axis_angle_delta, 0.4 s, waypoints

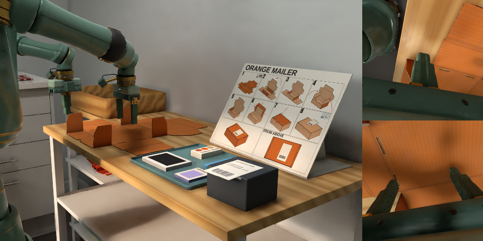R 523 21 70, 2 3 -100, 0 100 3, 90. L 383 231 77, 0 -4 -100, 100 8 0, 0. Base. Camera -161 -1230 375, 58 79 -22, 80 -59 0

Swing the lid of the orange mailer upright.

right position: -0.3 0.7 -0.4; rotation: -0.81 0.58 -0.07 1.9
left position: -4.0 -4.4 -1.4; rotation: 0.35 -0.03 -0.94 4.2
base: 0.0 0.0 0.0
